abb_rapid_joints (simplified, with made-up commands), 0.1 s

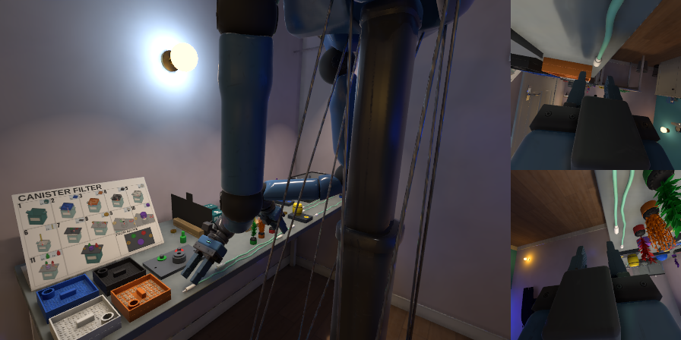R joints -31 -17 101 -30 -106 -55, 274 -223 889, -7 -60 -80, 99 -12 0, 40. L joints -41 0 69 -38 -106 -46, 319 181 846, 0 79 -62, -100 -1 0, 36. Torso joints 830. Base. Camera -254 583 1294, 63 -76 -17, -77 -64 3
T_ROB_R: MoveAbsJ [-31.1,-16.7,100.9,-29.8,-106.5,-55.1], v10, fine, tool0;
T_ROB_R: g_MoveTo 39.8;
T_ROB_L: MoveAbsJ [-41.3,-0.2,69.3,-37.8,-105.5,-46.4], v10, fine, tool0;
T_ROB_L: g_MoveTo 36.4;
Set_torso [830.5];
Set_base [0.0,0.0,0.0];

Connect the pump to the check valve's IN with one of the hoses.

T_ROB_L: MoveAbsJ [-41.3,0.0,68.7,-37.7,-105.3,-46.2], v30, fine, tool0;
Set_base [0.0,0.2,0.0];
